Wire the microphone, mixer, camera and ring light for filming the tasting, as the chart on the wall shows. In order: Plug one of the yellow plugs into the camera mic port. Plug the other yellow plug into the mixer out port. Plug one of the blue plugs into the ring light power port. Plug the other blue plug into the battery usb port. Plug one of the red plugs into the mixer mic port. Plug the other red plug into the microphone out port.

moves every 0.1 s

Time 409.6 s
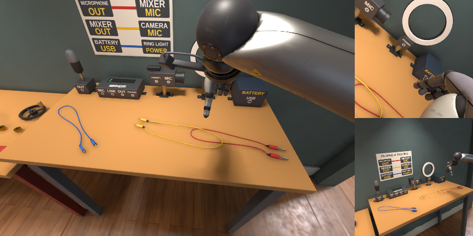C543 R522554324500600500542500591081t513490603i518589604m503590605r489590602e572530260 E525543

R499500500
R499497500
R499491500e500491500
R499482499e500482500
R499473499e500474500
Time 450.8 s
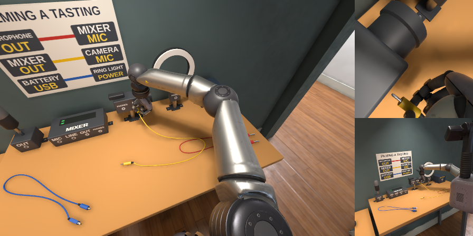C546 R456613369436576490574565516000t514529589i516547591m506537553r491536548e529563328 E462546

hold
Rt505517490m500501499r500501499
hold
hold
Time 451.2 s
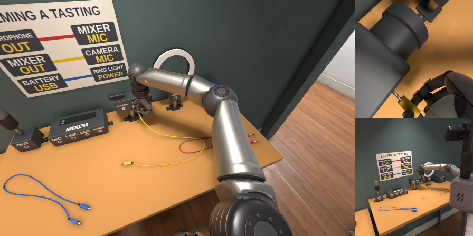C546 R456613369436576490574565516001t516529589i516547591m506538553r491536547e529563328 E462546

hold
R499499501
R498498504
R497499507
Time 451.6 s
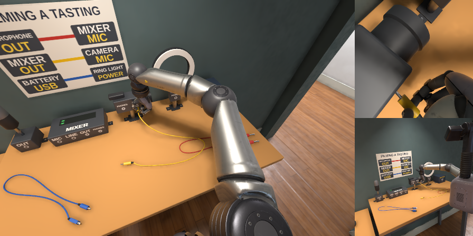C546 R455613370436576491574565516001t517529589i516547591m506538553r491536547e528563328 E462546

R496499508
R497499506
R498499505501500500500
hold
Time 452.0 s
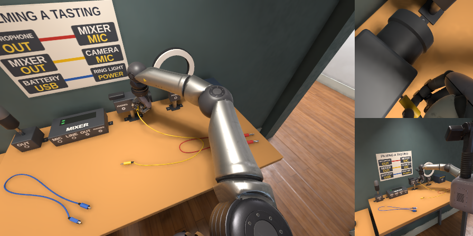C545 R454613372436576490574565516001t517529589i516547591m506538553r491536547e526563328 E462546

Rt501517491i504483487
hold
hold
R500499500
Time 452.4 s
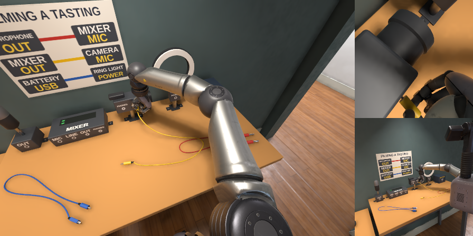C545 R454613372436576491575565516001t515529589i515547591m506538553r491536547e525564328 E462546

R501499497
R502499494
R502499492
R502499492
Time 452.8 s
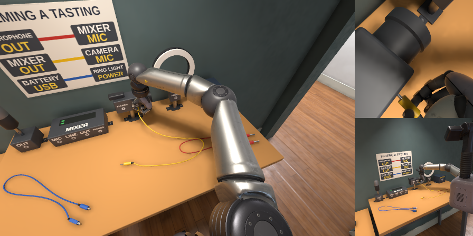C546 R455613370436576491574565516001t516529589i516547591m506538553r491536547e528563327 E462546

hold
hold
hold
hold
R500500498505493502500e508506501
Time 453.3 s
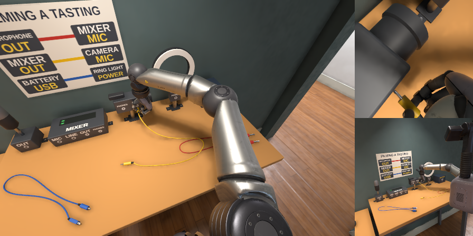C546 R456613369436576491574565516001t516529589i516547591m506538553r491536547e529563328 E462546

R500501499509488503500
R500501501508488503500
R499499503505493502500
R497499506
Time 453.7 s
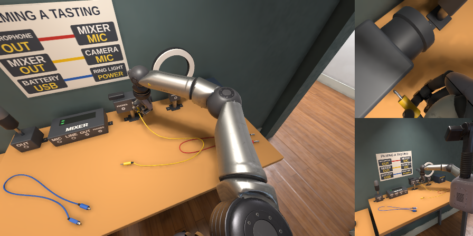C546 R455613370435575489570565530001t516529589i516547591m506538553r491536547e532565328 E462546

R496499509
R496499507
hold
hold
